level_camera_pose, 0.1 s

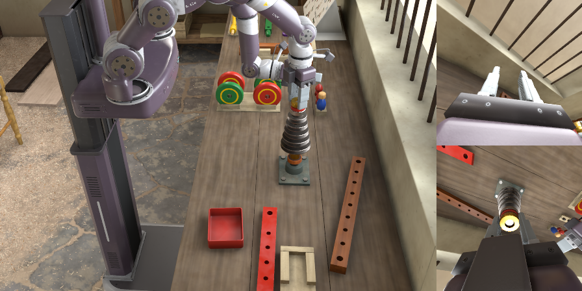R 200 789 1232, 0 100 0, -43 0 90, 41. L 291 819 1416, 97 10 -23, -15 -49 -86, 42. Base. Camera 1869, -3 61 79, 100 5 0
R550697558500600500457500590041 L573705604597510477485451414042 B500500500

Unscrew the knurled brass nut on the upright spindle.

R550697558500600500423500564001 L570709601594509468476454414042
